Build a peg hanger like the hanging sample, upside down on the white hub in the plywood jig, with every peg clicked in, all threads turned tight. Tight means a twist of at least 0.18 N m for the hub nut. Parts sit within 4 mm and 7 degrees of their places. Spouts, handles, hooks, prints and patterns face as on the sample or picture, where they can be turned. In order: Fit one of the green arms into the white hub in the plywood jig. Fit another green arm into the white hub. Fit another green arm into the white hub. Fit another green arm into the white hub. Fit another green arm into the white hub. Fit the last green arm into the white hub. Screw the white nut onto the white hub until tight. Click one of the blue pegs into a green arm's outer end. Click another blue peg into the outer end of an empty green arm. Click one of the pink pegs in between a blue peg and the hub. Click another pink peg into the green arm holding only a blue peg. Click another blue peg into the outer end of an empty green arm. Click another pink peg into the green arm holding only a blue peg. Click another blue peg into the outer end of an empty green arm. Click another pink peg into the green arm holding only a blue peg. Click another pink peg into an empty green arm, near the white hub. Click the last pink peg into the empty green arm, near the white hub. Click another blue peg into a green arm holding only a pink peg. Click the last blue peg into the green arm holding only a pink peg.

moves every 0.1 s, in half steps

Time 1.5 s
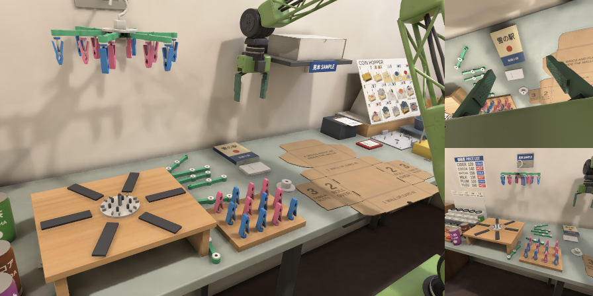C523 R529568526500600500584500554104e601466443

hold
B500499503
B500496511
B500492521
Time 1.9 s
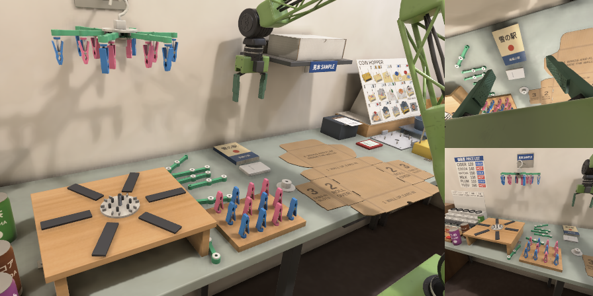C523 R527568524500600500583500555104e600466443

B500487532
B499483542
B498479551
B498475559
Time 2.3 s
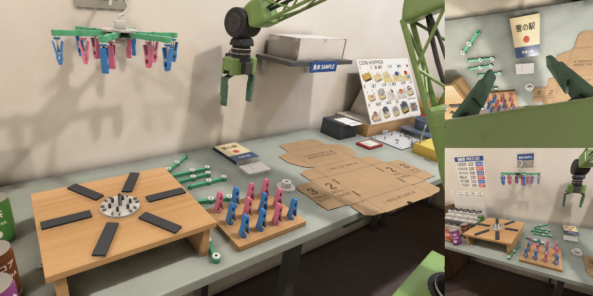C523 R515568508500600500575500566104e598466439

B496472566
B494470572
B493469576
B490468579
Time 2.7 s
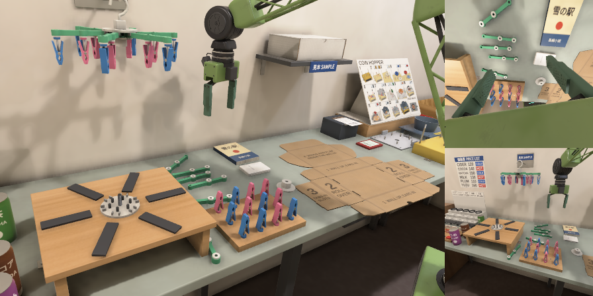C523 R501569479500600500559500581104e597466430

B487468580
B486468580
B485470578
B484472575
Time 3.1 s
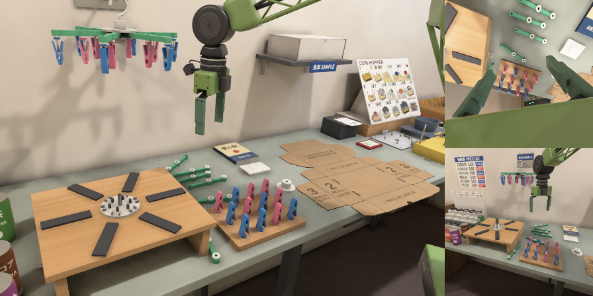C523 R496568442500600500538500592104e600466417

B483475571
B483479565
B485482558
B487485549
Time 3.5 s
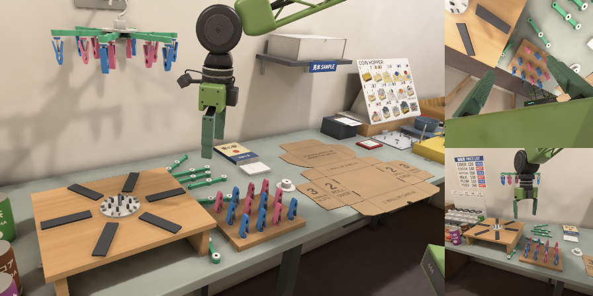C523 R499568410500600500520500598104e607466405

B488489540
B491492530
B495495520
B497498509
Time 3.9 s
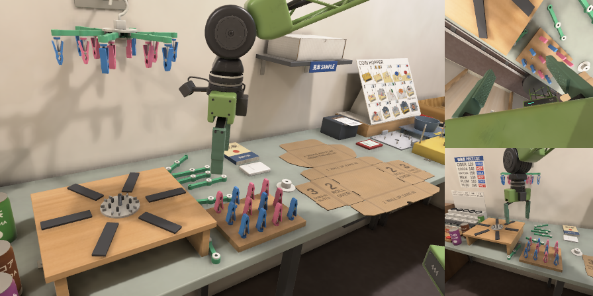C523 R503568396500600500512500599104e611466399

hold
hold
hold
hold
hold
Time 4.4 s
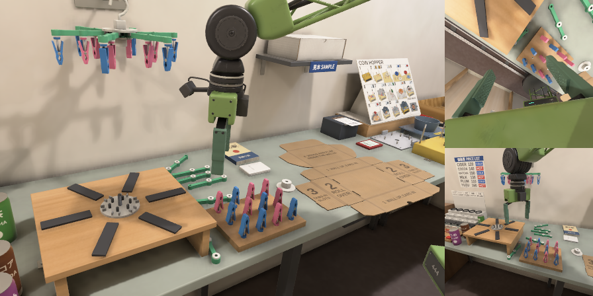C523 R503568396500600500512500599104e612466399

R500494500e500494500
R500482500e500482500
R500466500e500466500
R500454500e502458501
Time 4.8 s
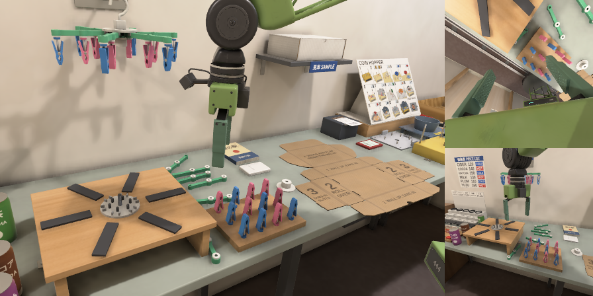C523 R503563396500600500512500599104e612463399

R500448500e503456499
R500450500e502458501
R500456500e500458500
R500462500e500458500
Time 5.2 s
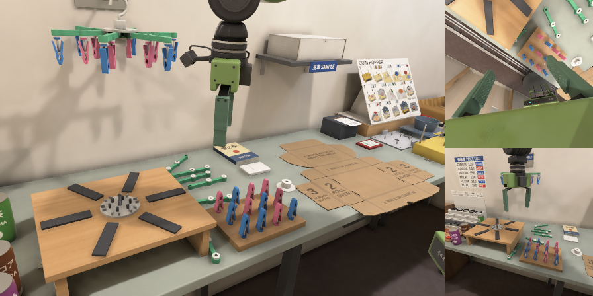C523 R503553396500600500512500599104e612453399

R500460500e500458500
R500460500e500458500
R500460500e500458500
R500460500e498458499
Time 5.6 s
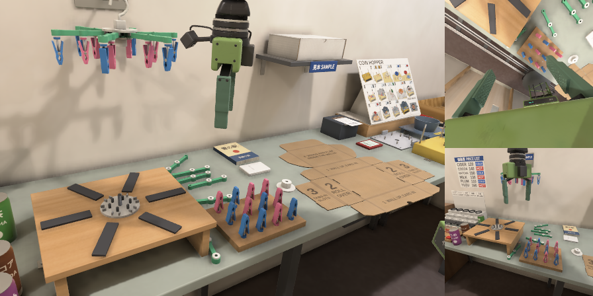C523 R503544396500600500512500599104e612444399

R500466500e496460499
R500480500e496470500
hold
hold
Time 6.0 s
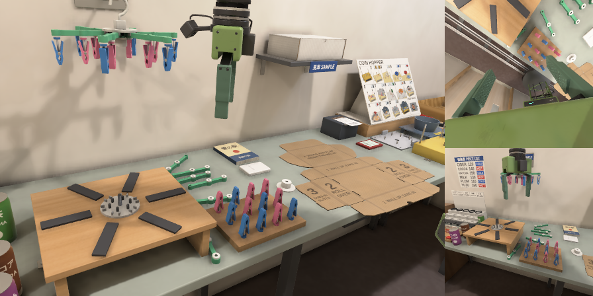C523 R503540396500600500512500599104e611438399

R500498500
hold
hold
R498510510500498500500
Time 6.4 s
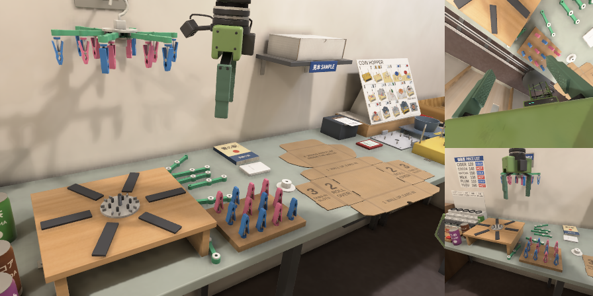C523 R503540396500600500512500599104e612438399

R495522524500494500486
R488542547500490500500
R482560566501484503460
R478578584501480503500
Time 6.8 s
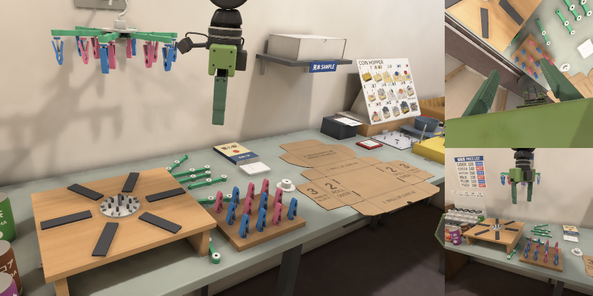C523 R500551408499600500503500600073e607440403

R478586594501478503460
R475590600501476503470
R473590601501476503471
R474590599501476503500
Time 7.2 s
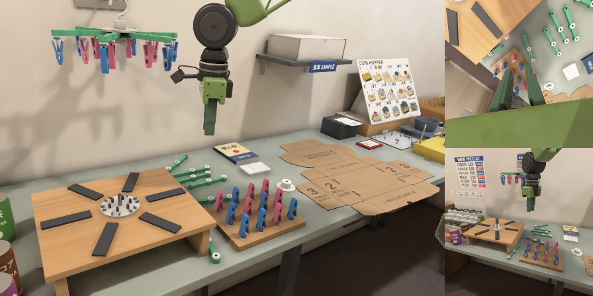C523 R494570429498600500485499599022e596448413

R472590599501476503500
R472588599502478501500
R471590600502478501500
R469590600501476503500
